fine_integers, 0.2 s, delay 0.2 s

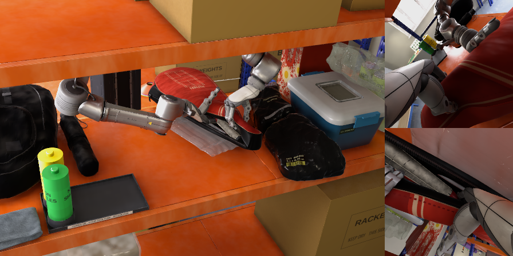R 602 -41 132, 19 94 30, 6 29 -96, 104, tips 8 -14 132, 20 111 132, 6 105 135, -12 109 127. L 734 -114 139, 15 -9 -98, 39 92 -3, 26, tips 13 -15 134, 25 -60 137, 7 -53 137, -12 -60 131. Base. Camera 1613 -1273 1064, -57 61 -55, 70 71 5
60183,-4099,13201,-12671,1237,-1774,10370,823,-1406,13160,2035,11110,13192,610,10470,13509,-1212,10863,12710,73378,-11365,13896,5867,29173,-899,2585,1270,-1483,13412,2513,-6040,13670,749,-5337,13659,-1167,-5960,13134,0,0,0

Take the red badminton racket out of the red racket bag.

60219,-4065,12948,-12912,675,-2078,10370,778,-1406,13171,1987,10989,13240,643,10470,13510,-1121,10099,12900,73387,-11263,14045,5966,29157,-1073,1111,1440,-3014,13242,2414,-5164,13407,669,-4853,13388,-1139,-5880,13066,-2,-12,3
